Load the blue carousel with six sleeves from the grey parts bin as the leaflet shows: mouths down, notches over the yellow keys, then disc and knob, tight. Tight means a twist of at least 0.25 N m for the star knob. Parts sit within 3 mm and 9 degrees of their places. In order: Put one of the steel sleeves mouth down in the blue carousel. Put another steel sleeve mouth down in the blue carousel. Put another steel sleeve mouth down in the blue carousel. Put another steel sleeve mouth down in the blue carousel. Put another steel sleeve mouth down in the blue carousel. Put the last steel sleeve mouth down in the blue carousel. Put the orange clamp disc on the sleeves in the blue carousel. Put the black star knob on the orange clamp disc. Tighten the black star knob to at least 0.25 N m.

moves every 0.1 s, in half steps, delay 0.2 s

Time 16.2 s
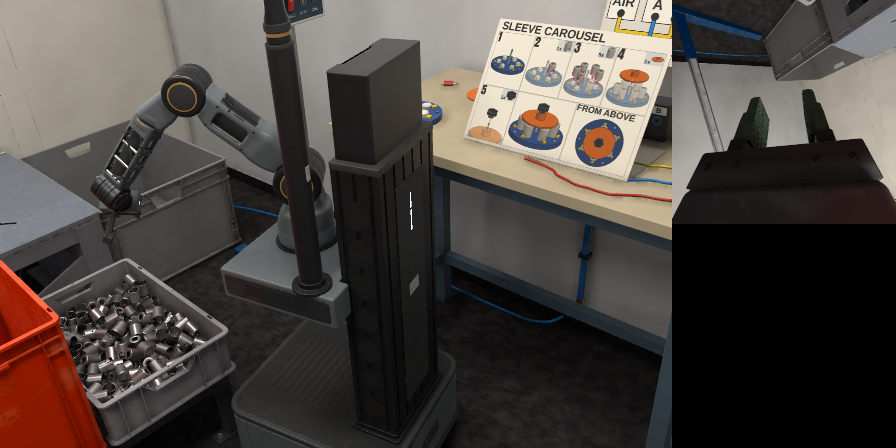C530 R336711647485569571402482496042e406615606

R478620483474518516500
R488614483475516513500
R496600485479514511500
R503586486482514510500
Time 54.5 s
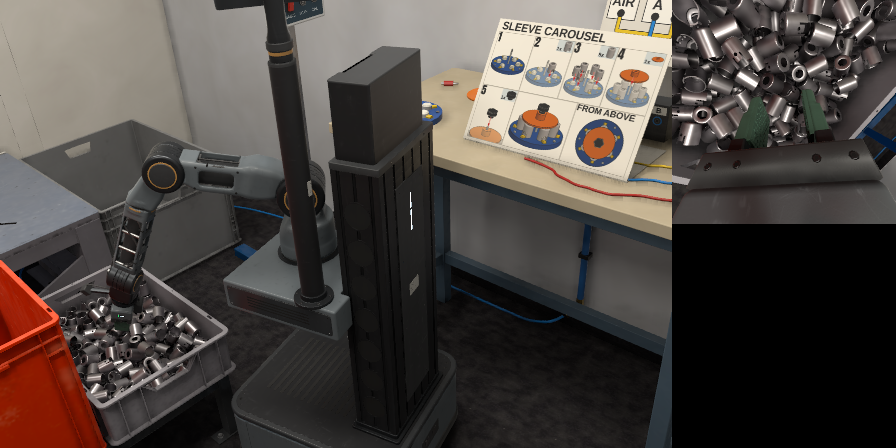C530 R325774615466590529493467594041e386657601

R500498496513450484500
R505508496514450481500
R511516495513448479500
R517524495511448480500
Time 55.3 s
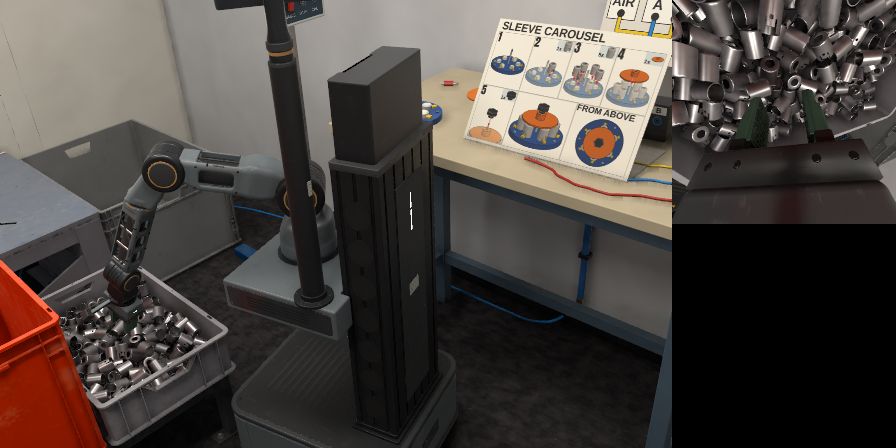C530 R327777612473594522422465552041e385658602

R532542493506446478500
R529536492504448483500
R524530494503452486500
R517522495503458488500
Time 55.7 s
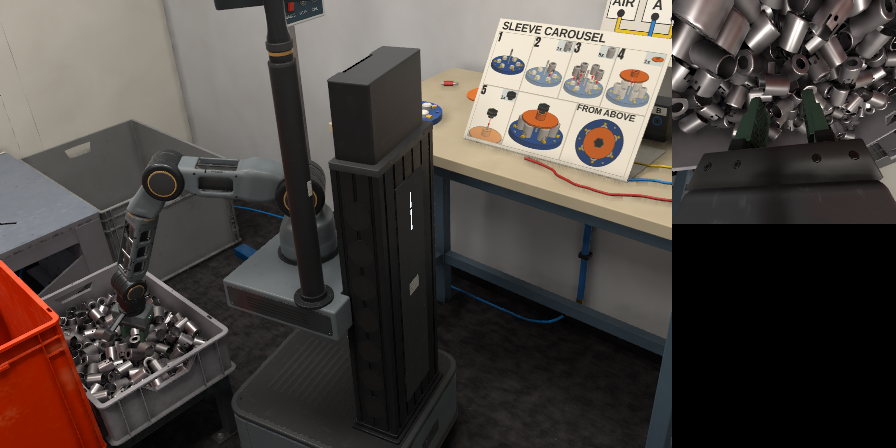C530 R334786611481597518403479514041e384664602

R511514495502466490500
R507508495501472493500
R503504497500478496500
R501502497499486498500
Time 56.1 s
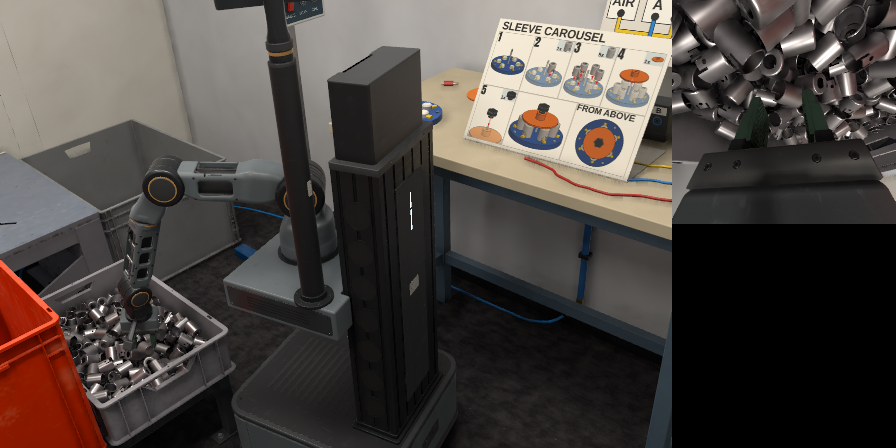C530 R338791609485598515402488482041e383667602

R502500499500494500500
hold
hold
hold
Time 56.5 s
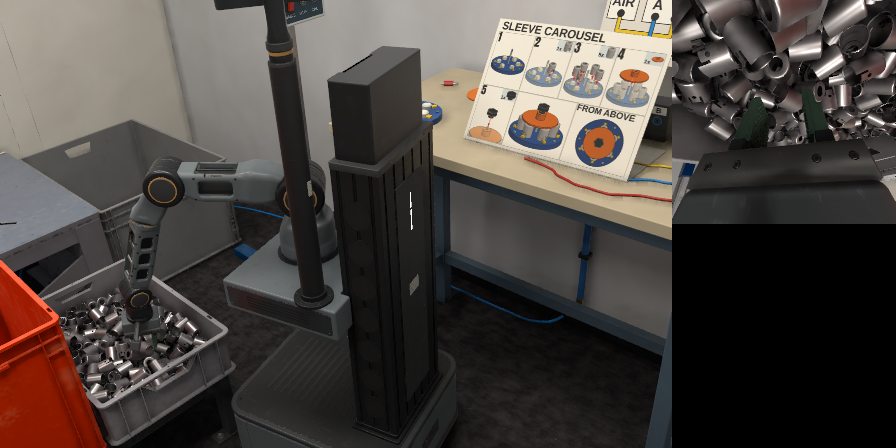C530 R338792609486598513405490471041e383667602

R497510499503496497500
R497518497508494494500
R498522496511494495500
R498522496509494496500
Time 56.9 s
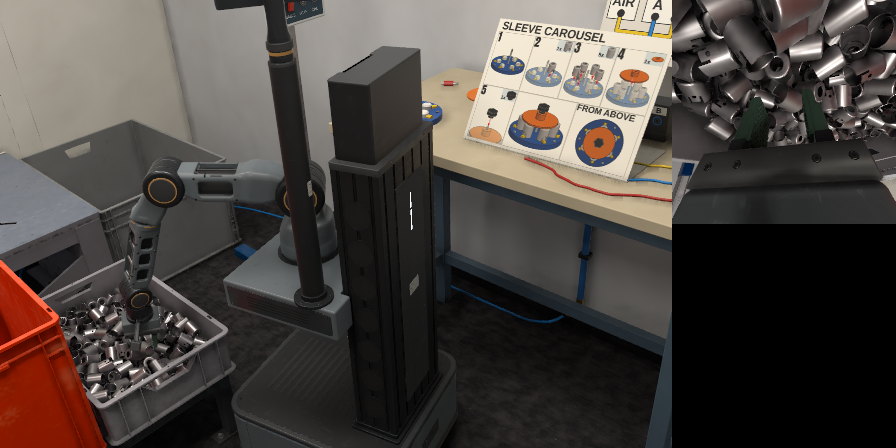C530 R338793609486598514405491469041e383668602

R498524494509494496500
R498524496509494496500
R499526498506496498500
R499526498502496499500
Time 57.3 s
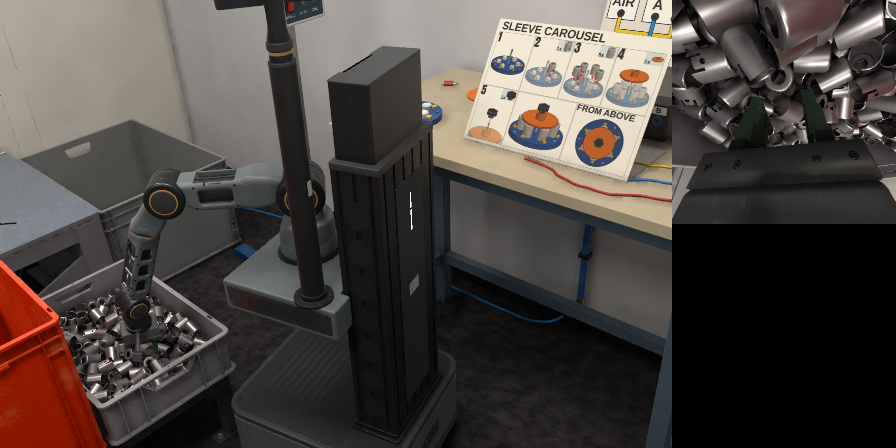C530 R338797608489597520406497465041e383675599

R499524498
R498520501500500500500
R500516500
R500512500
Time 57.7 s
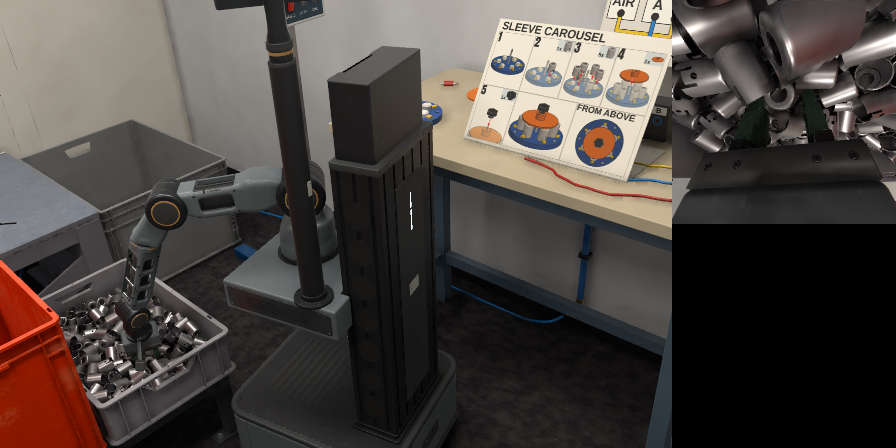C530 R337804607490597523408500462041e382681598

R502508499
hold
hold
R502508499500500500460
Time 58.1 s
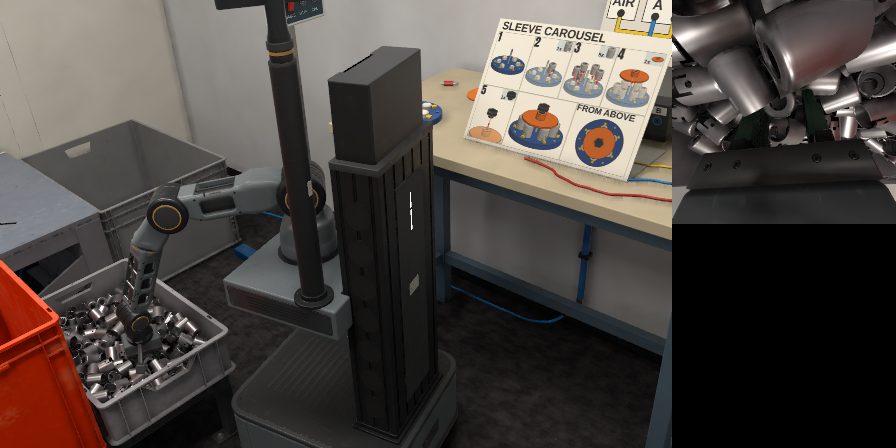C530 R337805607490597523407500462041e383683598

hold
hold
hold
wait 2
R502502499
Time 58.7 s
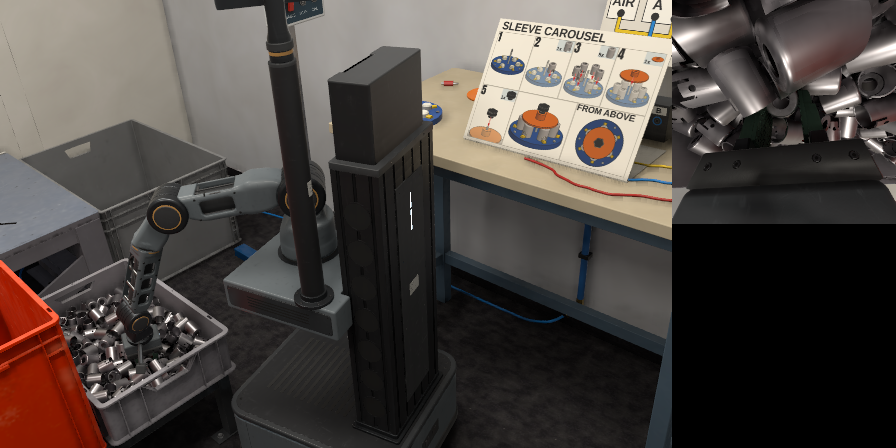C530 R337806607490597523407499462033e383683598

R502494499
R500484500
R500472500
R500466500
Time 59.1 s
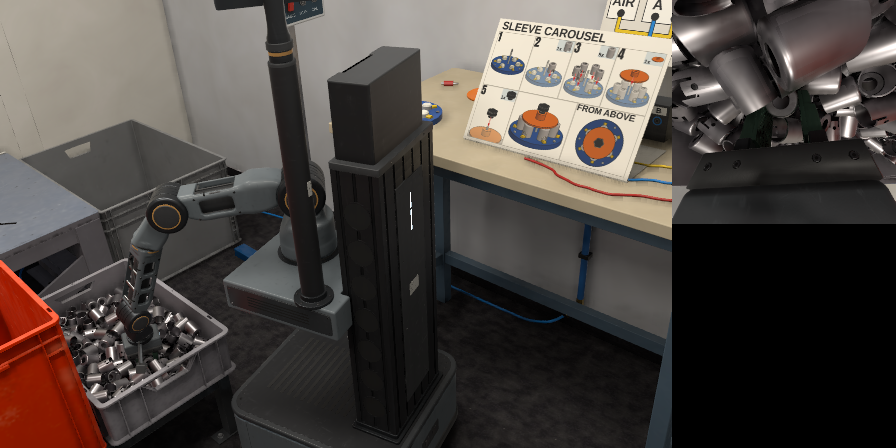C530 R337805607490597523408500462033e383682598

R500460500
R501456502
R501458502
R498462501
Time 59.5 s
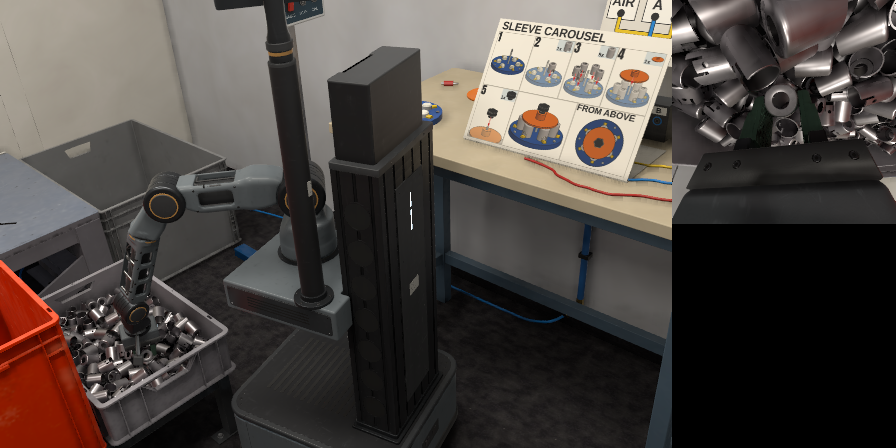C530 R337797607490597523408499462033e383675598

R498468501
R500478500
R500490500
hold
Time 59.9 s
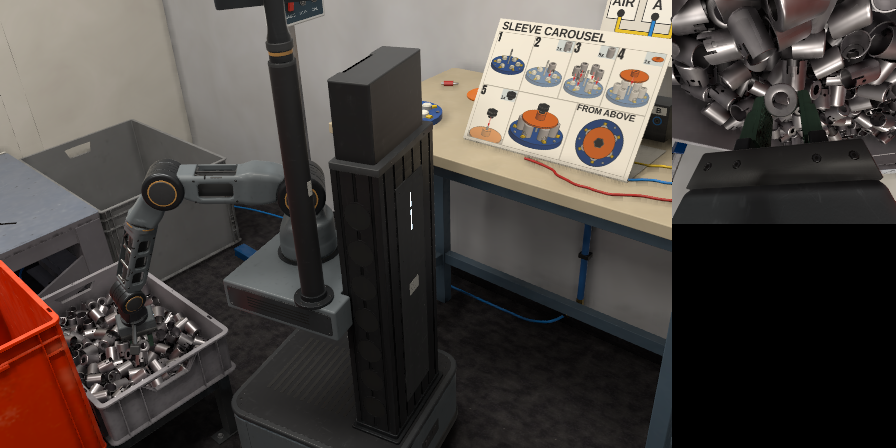C530 R337789607490597523407499462033e383667598

hold
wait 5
R500484500
R501466502500502500500
R499448509500504500500
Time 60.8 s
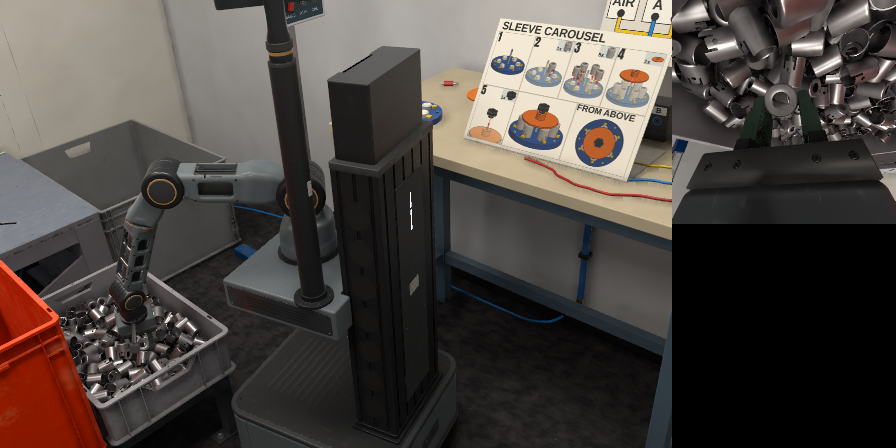C530 R337788607490597523408500462033e384666598

R502440521500510500500
R505428537498518501500
R510422553496524502500
R515416570494532502500
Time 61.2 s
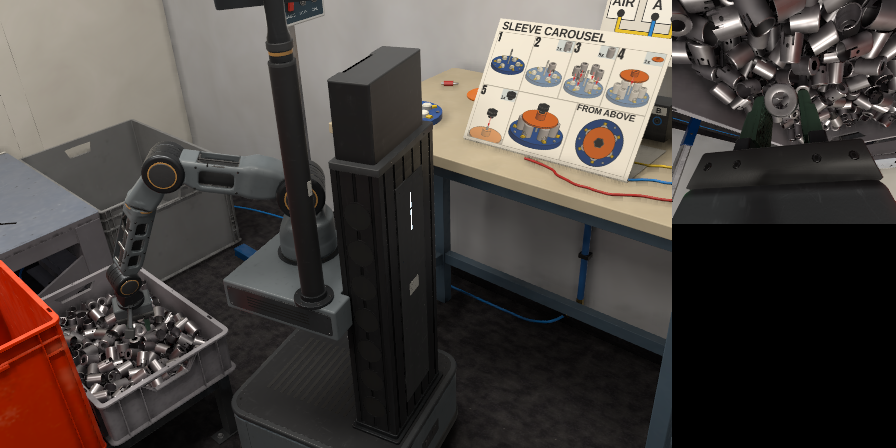C530 R338776611491597524405499467033e386657599

R521416580494538502500
R529416588494542502500
R537416591493544503500
R543420590491546504500
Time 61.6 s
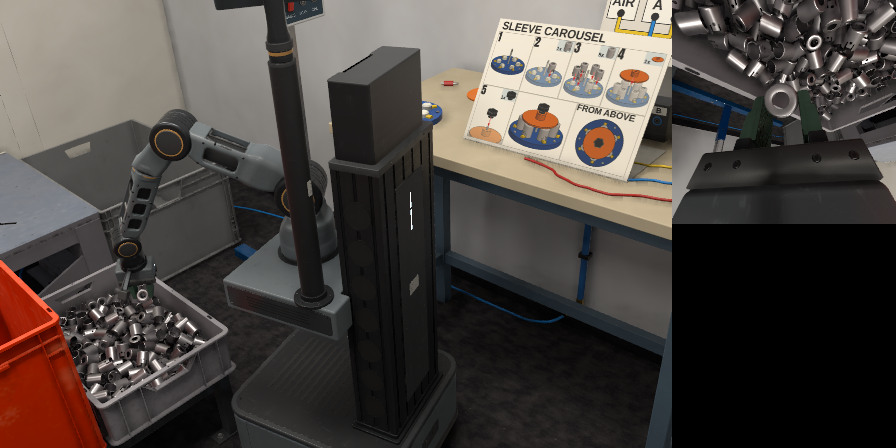C530 R342757627494598521400496493033e392642609

R549422590492548506500
R555426587492548506500
R559426586492548506500
R564428583490550507500
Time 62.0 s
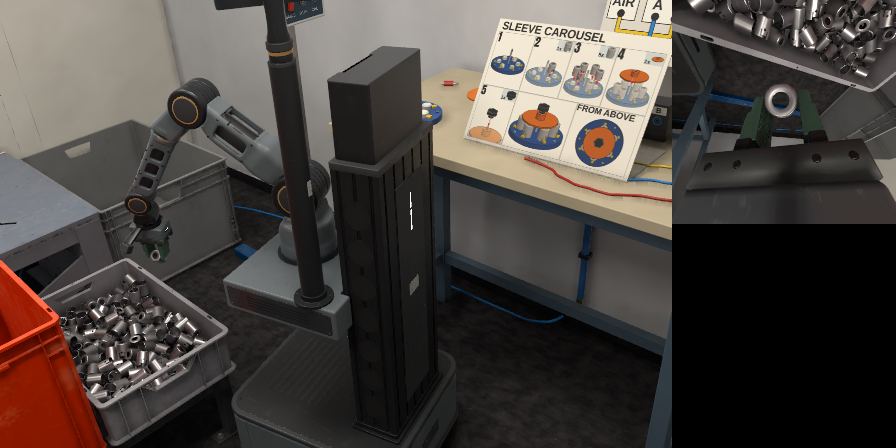C530 R352740646497599516404492528033e404628620

R569430579491550508500
R574432577491550510500
R578434575491550510500
R581436572491550510500
